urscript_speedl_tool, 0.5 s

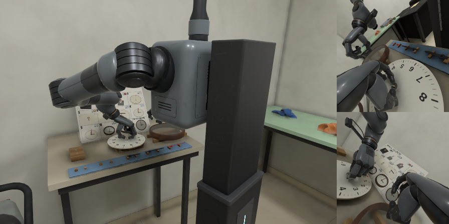R -76 375 1126, -36 91 22, -78 -42 46, 8, tips 17 29 108, 25 63 108, 6 44 75, -13 40 66. L -216 445 1023, -1 100 0, -96 -1 -28, 5, tips 16 -30 108, 25 -59 109, 6 -45 64, -14 -43 56. Base. Camera 483, 0 27 96, 100 -1 0

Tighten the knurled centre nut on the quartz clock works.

speedl(in_tool([0.000, 0.000, 0.000, 0.00, 0.00, 0.00]), a=5) # right
rq_move(234) # right
set_thumb([0.000, 0.000, 0.000]) # right
set_index([0.000, 0.000, 0.000]) # right
set_middle([0.000, 0.000, 0.000]) # right
set_ring([0.000, 0.000, 0.000]) # right
speedl(in_tool([0.010, -0.005, 0.000, -0.02, -0.02, 2.23]), a=5) # left
rq_move(255) # left
set_thumb([0.000, 0.000, 0.000]) # left
set_index([0.000, 0.000, 0.000]) # left
set_middle([0.000, 0.000, 0.000]) # left
set_ring([0.000, 0.000, 0.000]) # left
set_base([0.000, 0.000, 0.000])
